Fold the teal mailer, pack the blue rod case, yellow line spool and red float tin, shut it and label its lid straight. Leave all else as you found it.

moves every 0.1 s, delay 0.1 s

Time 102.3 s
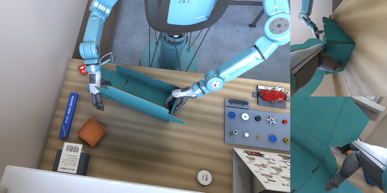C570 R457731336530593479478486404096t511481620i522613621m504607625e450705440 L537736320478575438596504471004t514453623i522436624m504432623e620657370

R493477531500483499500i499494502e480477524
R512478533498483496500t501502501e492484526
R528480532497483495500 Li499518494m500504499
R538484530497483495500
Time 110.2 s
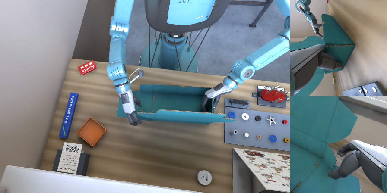C570 R496733315540590481495482402068t515505624i521588625m505589625e472715417 L579737320504575434599503510004t513452624i522435624m505431624e656673391

R532508496493509491500t500503500i500498500m500498500e512504512 L502506499498500498500
R528509501494507494500t500514499i500490499m500493499e510504514 L503507499498500497500
R523509505494505497500t499500500i500499500m500498500e507503514 L503509500499500496500
R514510505t500496500m500499500e501502511 L503510499
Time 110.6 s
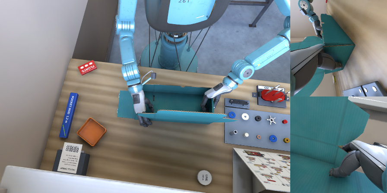C570 R510736313548581467479474406051t515516624i521580625m505584625e478716421 L579737320505574433600502510004t513452624i522435624m505431624e656674391

R505510503498501501500e495500506
R499512501i501503500
R497516501t499494500
R497517501t497492500
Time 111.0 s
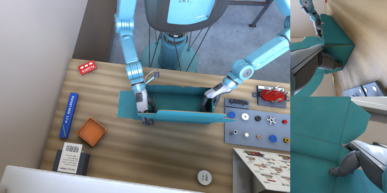C570 R512738314548580463477471407055t518515624i521586625m505584625e477716424 L579737321506574433600501510004t512452624i521435624m505431624e655673391

Rt494491500 L503509499
R500515500501500501500t491489501i500499500
Rt489488501
Rt488487500
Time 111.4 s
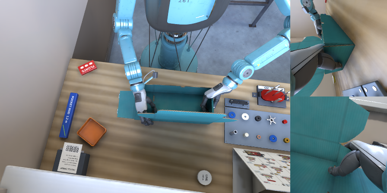C570 R511738314549579464477472407054t522515624i522586625m505584625e475716424 L579737321506574433600501510004t512452624i521435624m505431624e655673391

Rt487485500i500499500
Rt489494500i500498500m500498500
R502515501t492500500i500495500m500495500
R503516503t493501500i500495500
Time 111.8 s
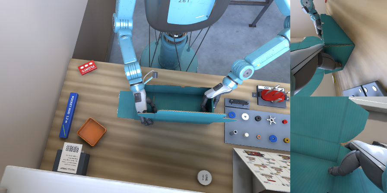C570 R511738314549579464477472407053t522515624i521584625m505583625e475716424 L579737321506574433600501510004t512452624i521435624m505431624e655673391

R503516503500499502500i500501500m500495500 L503510499498500497500
R503515502t494506500i499494500m500498500 L504511499
R502514501t495515498i499487499m500496499 L504513499499500496500
Rt495517497i499483498m500495499
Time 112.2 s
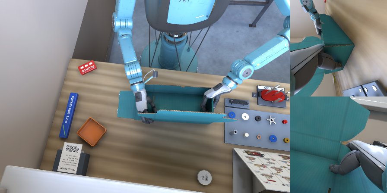C570 R512739315549579464478472407040t523524623i521582625m505578625e475716425 L579737321506574433600500509004t512452624i521435624m505431624e655673391

Rt494508498i500487498m500497499 L505513499
Rt494501501i500487499m500495500
Rt495493502i500491499m500497500
Rt495491503i500494499m499499500
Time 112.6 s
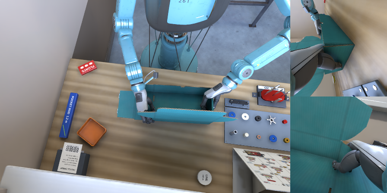C570 R512741315549579463478471407021t521538620i521577625m505572624e476716425 L579737321507574433600499509004t512452624i521435624m505431624e655673390

Rt495489503i500495499m499501500
Rt495488504i500497500m500502501
Rt495487504
Rt494486504i500498500 L505514499t506476488i499514496m500502499
Rt494485503m500501500 L505516499498499496500t505481492i499510498m499500500
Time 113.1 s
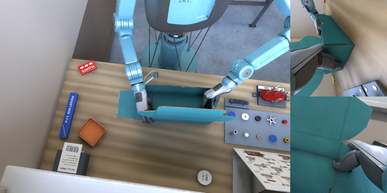C570 R512741315549579463478470407023t521537621i521577625m504574625e476716425 L579737321507574433600499509004t512452624i521435624m505431624e655673390

L506517499498499495500t505485493i499508498m500499500
L506518499498500494500t505487495i500507499m500498501
Rt495485504i500498500 L507519499t505489496i500507499
Lt505491497i500506499
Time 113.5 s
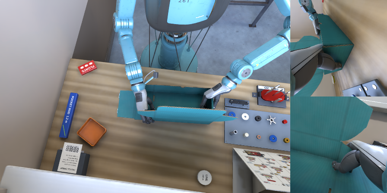C570 R512741315549579463478470407024t521537621i521577625m504574625e476716425 L579737321509574433600496509006t511452623i521433625m504429624e654673390

L506518499t505492497m500499500
Li500506498
Lt505493498i500506499m500499500
L506517499497500497500i500505499
hold
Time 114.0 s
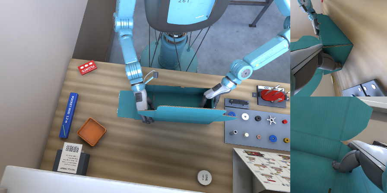C570 R512740315549579463478470407024t521537621i521577625m504574625e476716425 L579738321509574434599496509007t511452623i521432625m504428624e654672389

Rt494484503 L506516498
hold
L500501499500500500500t504493498
Ri500499500
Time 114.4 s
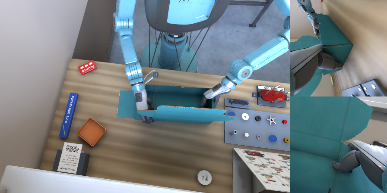C570 R512740315549579463478470407024t521536621i521577625m504574625e476716425 L579738321510575434599495509007t512452624i521432625m504428624e654672389

L500502498t503492497i500508498m500501500
Rt495486504
hold
hold
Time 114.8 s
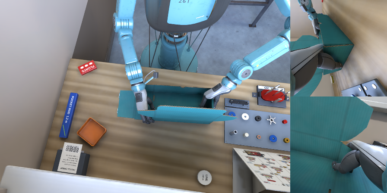C570 R512740315549579463478470407025t520535621i521576625m504574625e476716425 L579738321510576435599495509007t513452624i521433625m504428624e654671389

L500501499500500500500
Lt502491497i500506499
hold
hold
R500495501508499502500t495484503i500501500m500502500 Lt501494498i500504499
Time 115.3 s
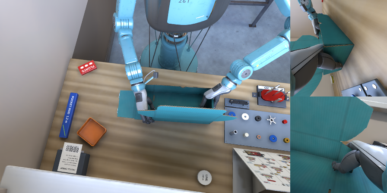C570 R512740315549579463478470407025t520535621i521576625m504574625e476716425 L579738321510576435599495509007t513452624i521433625m504429624e654671389

R497484501513499503500t494474505i500509502m500512502 L500501499499501500500t500499500i500501500
R488480501512497507500t496466503i500521501m500524501 L501503500496504500500t500501500i500499500m500499500
R478485502509494511500t499470499i500523499m500525500 L502504500496507501500t500501500i500498500m500498500
R471492504507491513500t500477497i500518497m500519498 L500500500499509503500t500502500i500497500m500497500
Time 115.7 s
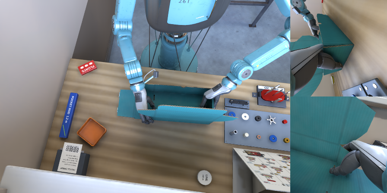C570 R511736316547584473480481404052t516516625i521583627m504582627e474715420 L579738320509575434600495508008t513454624i521432625m504429624e654672389

R469496505505488513500i500510498 L499494499500509505500t500502500i500497500m500497500
R474498504503487512500 L498486499500508505500t501511500i500494500m500494501
R480498502501486512500 L497480500501507504500t502516499i500496500m500496501
R483499501501485512500 L498474501502503502500t501517499i500499500m500498500
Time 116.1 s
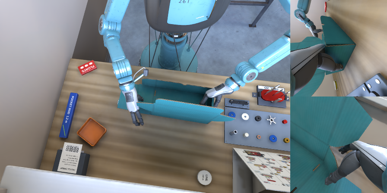C570 R498733318532594487499487401096t515488623i521605625m504606625e460710415 L578735320496574433600501495017t513458625i521428625m504424625e655664387

R485499499501485511500 L499469502503498500500t501511500i500502500m500502500
R489499499501485510500 L500466503504496499500i500504500m500503500
R492499499501484508500 L497467503505496499500i500504500m500504500
R494498498501483507500 L482475506508494501500i500504500m500504500
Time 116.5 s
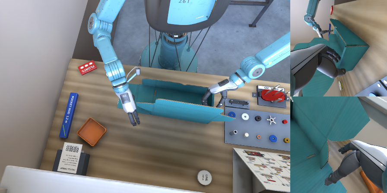C570 R491733318518598494522490403096t515488623i521604625m504606625e451703410 L577723321495577436600502495033t515474624i521428625m504424625e657652385

R495497497501483507500 L465485509512491504500m500504500
R496498497501483506500 L460499507514490505500m500504500
R497499496501482505500 L463511503515490505500m500504500
R499500495500482505500 L468521501515491504500
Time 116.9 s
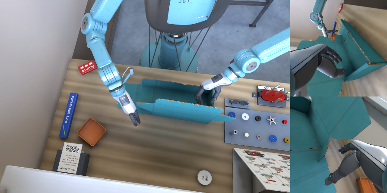C570 R489732317509600498546494411096t515488623i521604625m504606625e446697405 L566716325498585448600506507030t515475624i521432625m504429625e651650380

R501500494499482504500 L472526500514491504500
R503501493499482503500 L479532499512492503500e472517491
R503501493499483502500 L486537499511492502500
R502500495499489502500 L492534499508495501500
